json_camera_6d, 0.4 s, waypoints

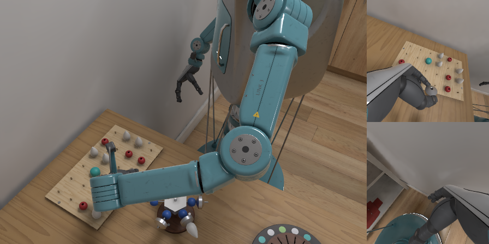R 27 -115 1502, 24 97 -5, -81 23 54, 96, tips 15 -12 123, 21 106 124, 4 106 125. L -143 138 895, 48 -13 87, 79 -36 -49, 15, tips 15 -27 124, 15 -69 125, 7 -45 63. Base. Camera 1598, 0 -67 -74
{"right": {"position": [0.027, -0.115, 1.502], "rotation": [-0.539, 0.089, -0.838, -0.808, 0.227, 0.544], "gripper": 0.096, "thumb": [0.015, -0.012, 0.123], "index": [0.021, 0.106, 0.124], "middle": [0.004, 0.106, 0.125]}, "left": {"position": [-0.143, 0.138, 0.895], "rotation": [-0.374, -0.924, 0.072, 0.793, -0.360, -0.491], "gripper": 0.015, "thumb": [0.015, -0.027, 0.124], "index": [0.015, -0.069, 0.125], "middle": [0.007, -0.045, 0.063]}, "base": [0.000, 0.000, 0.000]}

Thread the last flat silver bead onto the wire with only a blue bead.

{"right": {"position": [0.027, -0.115, 1.502], "rotation": [-0.539, 0.090, -0.838, -0.808, 0.227, 0.544], "gripper": 0.096, "thumb": [0.015, -0.012, 0.123], "index": [0.021, 0.106, 0.124], "middle": [0.004, 0.106, 0.125]}, "left": {"position": [-0.138, 0.152, 0.874], "rotation": [-0.588, -0.774, 0.235, 0.613, -0.616, -0.494], "gripper": 0.000, "thumb": [0.016, -0.037, 0.121], "index": [0.016, -0.059, 0.123], "middle": [0.007, -0.045, 0.063]}, "base": [0.000, 0.000, 0.000]}
